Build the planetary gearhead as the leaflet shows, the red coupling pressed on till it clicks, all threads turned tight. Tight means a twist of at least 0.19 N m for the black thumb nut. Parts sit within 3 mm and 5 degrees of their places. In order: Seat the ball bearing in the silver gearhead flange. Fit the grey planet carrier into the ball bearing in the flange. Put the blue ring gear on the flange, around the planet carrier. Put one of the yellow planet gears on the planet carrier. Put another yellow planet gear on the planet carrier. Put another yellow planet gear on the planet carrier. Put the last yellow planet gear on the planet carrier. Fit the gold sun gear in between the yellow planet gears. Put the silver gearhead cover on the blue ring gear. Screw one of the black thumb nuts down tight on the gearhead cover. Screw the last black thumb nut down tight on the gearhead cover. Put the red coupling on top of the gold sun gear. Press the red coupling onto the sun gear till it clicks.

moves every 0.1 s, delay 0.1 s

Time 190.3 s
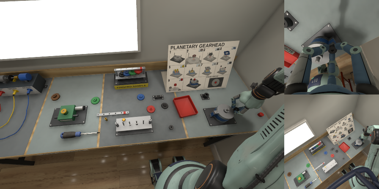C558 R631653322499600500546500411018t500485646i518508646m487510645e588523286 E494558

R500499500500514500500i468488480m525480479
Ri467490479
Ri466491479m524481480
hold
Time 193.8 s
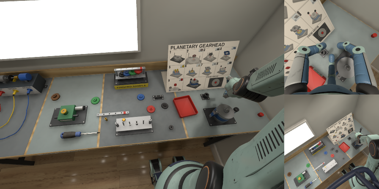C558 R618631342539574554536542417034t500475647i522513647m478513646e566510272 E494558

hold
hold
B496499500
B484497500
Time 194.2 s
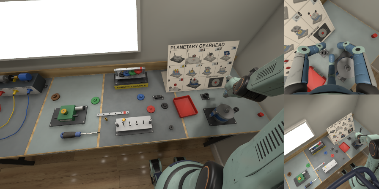C558 R618631342539575554536542417035t500474647i522513647m478513646e567510272 E494558

B469493499
R501499496501500500500 B456490499
R501499496 B451489499
B454491500
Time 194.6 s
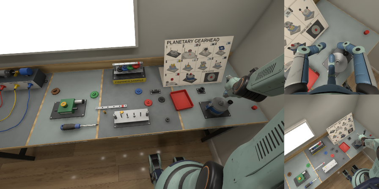C558 R618631343539574554536542417035t500474647i522513647m478513646e566510275 E494558

B465493500
B481496499
hold
hold
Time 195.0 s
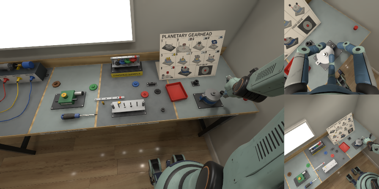C558 R618631343539574555536543417035t500474647i522513647m478513646e566510274 E494558

hold
hold
hold
hold
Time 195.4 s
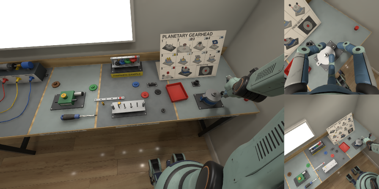C558 R618631343539574555536542417035t500474647i522513647m478513646e567510273 E494558

hold
R491501499497493496500
R482503497495486492500
R476504496492479488500
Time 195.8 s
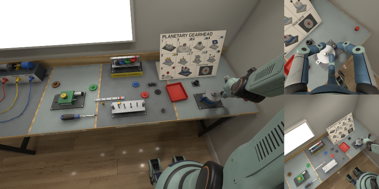C558 R616632342538574555544538419035t500474647i522513647m478513646e566510272 E494558

R473504496490475485500
R474504496489473484500
R476504496488472485500
R478503497487472485500
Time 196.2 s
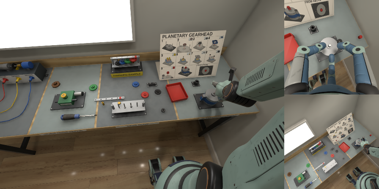C558 R604633340533575558578513438035t500474647i522513647m478513646e563509271 E494558

R478503497486472485500
R478503497486472486500
R477504497486472488500
R468505496484473492500
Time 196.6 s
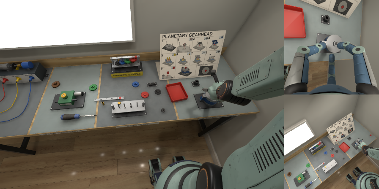C558 R595635339525580554596485477035t500474647i522513647m478513646e560508268 E494558

R457506495483476496500
R447507493486478500500
R441508492489480502500
R437509492490481503500
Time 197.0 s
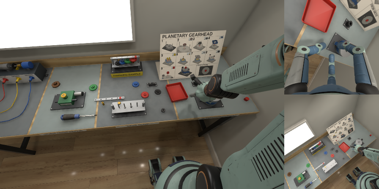C558 R575638335512590542596479517035t500474647i522513647m478513646e557507266 E494558

R437509493490481502500
R446510494488477500500
R456510495487472497500
R466510497488469496500
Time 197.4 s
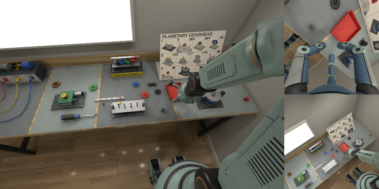C558 R552642332500596528585485551035t500474647i522513647m478513646e554508267 E494558

R476510498490468495500
R480512499492467495500
R483514499493467496500
R485516499493467496500
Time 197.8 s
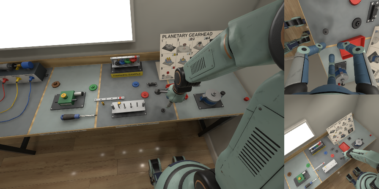C558 R541647330498599513549489586035t500474647i522513647m478513646e550511275 E494558

R486519499493466496500
R488523499494467497500
R491525499495469497500
R495522500497477498500
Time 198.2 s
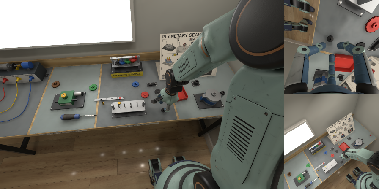C558 R536656329499600502500498600035t500474647i522513647m478513646e547516285 E494558

R498517500499487500500
R500511500500493500500
R500506500500496500500
R500503500
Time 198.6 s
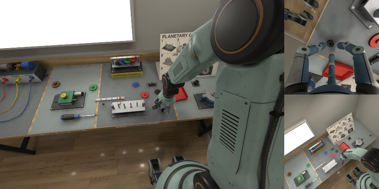C558 R535663329500600500481500598035t500474647i522513647m478513646e544521292 E494558

R500501500
hold
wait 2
R501508498
R502515497
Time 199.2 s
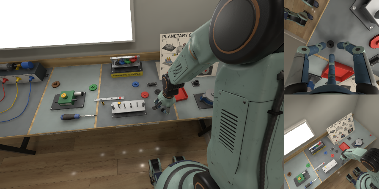C558 R535663329500600500480500598035t500474647i522513647m478513646e544522293 E494558

R501518498
R500516499
R500510499
hold
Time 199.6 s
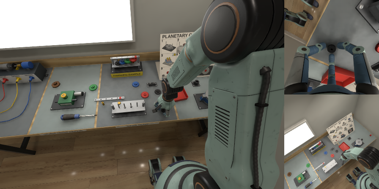C558 R535670328500600500480500598035t500474647i522513647m478513646e543526298 E494558

hold
Rt500505500i496498500m503498500
hold
Rt500505500i496498500m503498500
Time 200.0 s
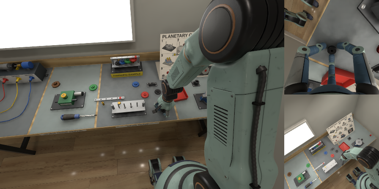C558 R535671328500600500480500598031t500476647i520512647m480512646e543527299 E494558

Rt500505500i496497500m504498500
Rt500506500i496497500m504498500
Rt500506500i496497500m504498500
Rt500502499i498499499m501499499
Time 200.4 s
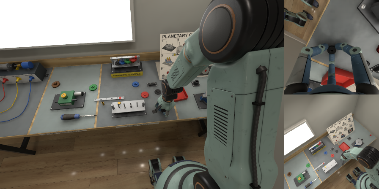C558 R535671328500600500480500598022t500482647i517509647m483510647e543527299 E494558

R500501501t500505497i493496496m506496497
Rt500509495i488493493m511493494
Rt500511495i486492493m514492493
Ri487492493
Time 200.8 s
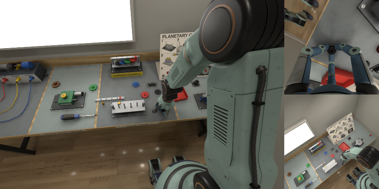C558 R535671328500600500480500598019t500483646i515509646m484509646e543527299 E494558

Rm513493493
hold
hold
R500486500500497500500
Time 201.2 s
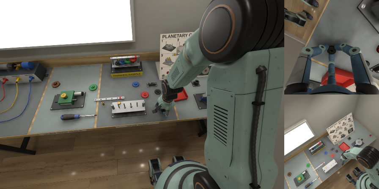C558 R535671328500600500480500598019t500483646i515509646m484509646e543527299 E494558

R502470500501492500500
R508458501505483500500
R515453503509474500500
R523459505513470498500
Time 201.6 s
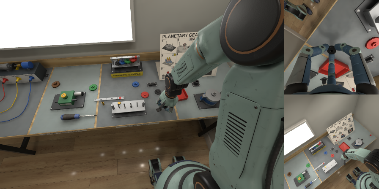C558 R538657329499600505462495592019t500483646i515509646m484509646e546519289 E494558

R529470507515470495500
R533481509514469492500
R537488510511468489500
R538494511507469486500
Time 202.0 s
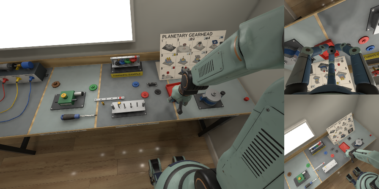C558 R550645333499597525424483562019t500483646i515509646m484509646e552510273 E494558

R539498511502469485500
R540500512496469486500
R541500512492468487500
R541500513488469490500
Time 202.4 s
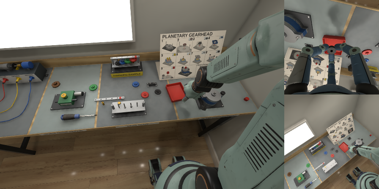C558 R567644338505596526402500519019t500483646i515509646m484509646e556510274 E494558

R542501513485470493500
R545502514484470497500
R546502514485471501500
R536504511490479502500
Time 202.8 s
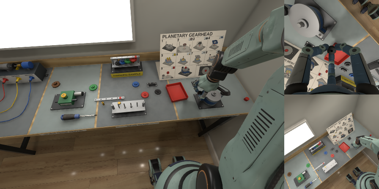C558 R586644343503600507404505472019t500483646i515509646m484509646e563515284 E494558

R523507507496488501500i488492494m513494494
R512506504499494500500
R507503502500497500500
hold
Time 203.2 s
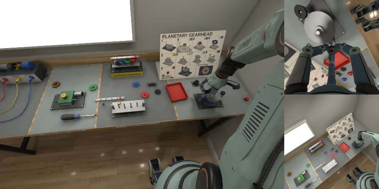C558 R596647346500600500410500456019t500483646i515508646m484509646e570521291 E494558

R500500501500500499500
hold
R500500500
hold
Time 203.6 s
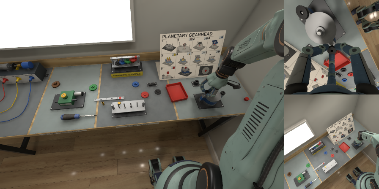C558 R596647346500600500411500455019t500483646i516508646m485510646e571521291 E494558

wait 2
R500501500
R500504499500500501500
R500506499
R500506499
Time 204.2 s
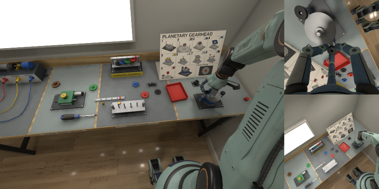C558 R596648346500600500410500455019t500483646i516508646m485510646e571522292 E494558

R500505499499500500500
R500505499
R500506500
R500506500
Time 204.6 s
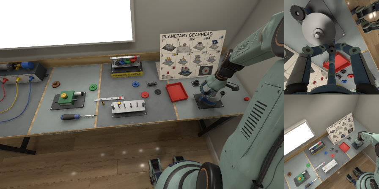C558 R596650346499600499410499455019t500483646i516508646m485510646e572523293 E494558

R500505500
R500503500
R500502500
hold
R500500500
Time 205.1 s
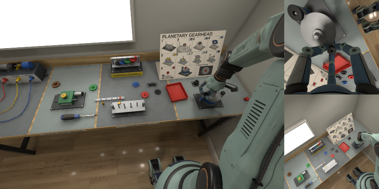C558 R596652346500600499410499455019t500483646i516508646m485509646e572524294 E494558

hold
Ri487493493m512492494
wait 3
R500500500500517500500
R500500500500535500500
R500501500500547501500
R500501500500554501500
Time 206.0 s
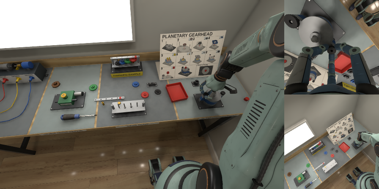C558 R596652346500600499402500480019t500483646i515508646m484509646e572524294 E494558

R500500500500557500500
R500500500500559500500
R500501500500559500500
R500501500500558501500
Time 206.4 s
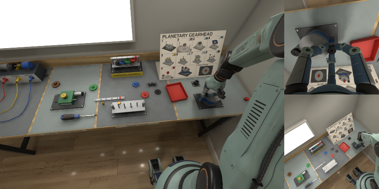C558 R596652346500600500421500561019t500483646i515508646m484509646e572524294 E494558

R500500501500558501500
R500501501500558500500
R500501500500558500500
R500500500500559501500
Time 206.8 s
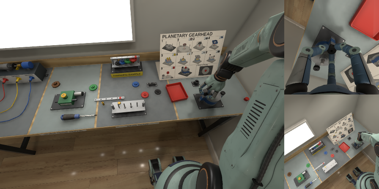C558 R596652346500600499496501600019t500483646i515508646m485509646e572524294 E494558

R500501500500559501500
R500501500500557500500
R500500500500558500500
R500501500500558500500
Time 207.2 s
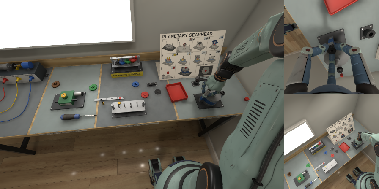C558 R596652346499600499575501566019t500483646i515508646m485509646e572524294 E494558

R501501500500558501500i487494493
R500500500500558501500
R500501500500558500500
R500501500500559500500
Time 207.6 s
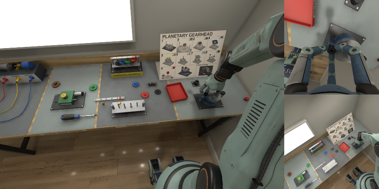C558 R596652346499600499599501484019t500483646i515508646m485509646e572524294 E494558

R500501500500559500500
R500501500500557500500t500508496i490496495m509494495
R500500500500550500500t500503499i497498499m503498499
R500500500500541500500t500499500i501500500m499501500
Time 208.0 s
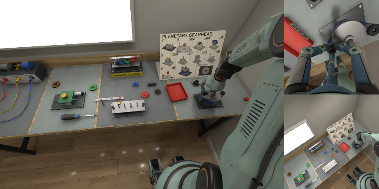C558 R596652346499600499550500413019t500483646i515508646m484509646e572524294 E494558

R500501500500524500500t500497500i503501500m497501500
Rt500496500i503502500m497502500
R500501500500501500500m497501500
R500500500t500498500m499501500
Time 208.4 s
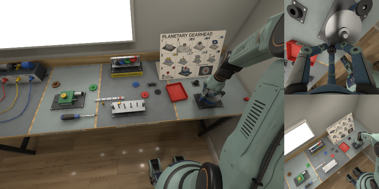C558 R596652346499600499513499401025t500479647i518509646m482511646e572524294 E494558

R500500500500497500500t500499500i501501500m499500500
R500500500500482500500t500499500
R500500500500466500500i501501500
R500500500500453500500
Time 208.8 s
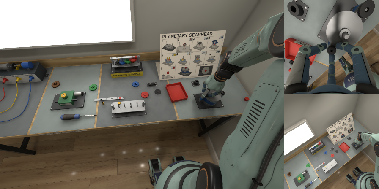C558 R596652346499600499524500403029t500477647i520511646m481511646e572524294 E494558

R500500500500445500500
R500500500500442499500
R500500500501442499500
R500500500500441500500
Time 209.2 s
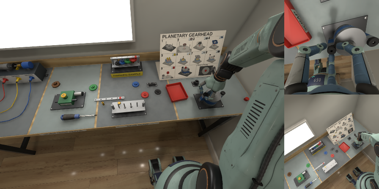C558 R596652346500600499586500449030t500477647i520511646m480511646e572524294 E494558

R500500500500441500500
R500500500500442500500
R500500500500441499500
R500500500500442499500
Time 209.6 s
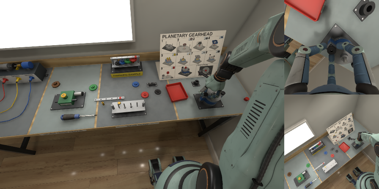C558 R596652346499600500594501535030t500477647i520511646m480511646e572524294 E494558

R499500500500442500500
R499500500500441500500
R500500500500442499500
R500500500500441499500
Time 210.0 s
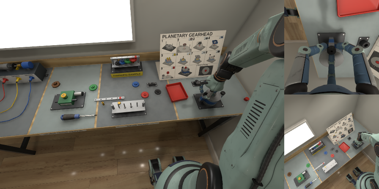C558 R596652346499600500532500595030t500477647i520511646m480511646e572524294 E494558

R500500500500442499500
R500501500500442499500
R500501500500441499500
R499500500499441499500
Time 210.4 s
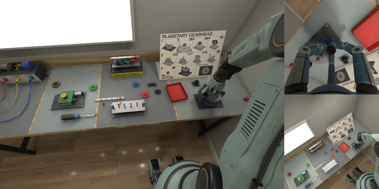C558 R596652346500600500446500584030t500477647i520511646m480511646e572524294 E494558

R499500500499441499500
R500500500500441499500
R500500500500442500500t500505500i496498500m504498500
R500500500500449500500
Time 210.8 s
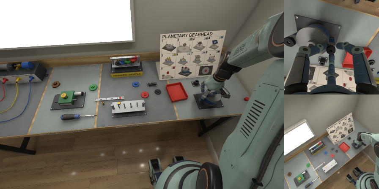C558 R596653346500600500401500510030t500477647i520511646m480511646e572524294 E494558

R500500500500461499500t500505500i496498500
R500500500500493499500t500499499i496498500m504498500
R499500500500526500500i496498500m504498500
R499500500500546501500t500502499i499500500m499500500
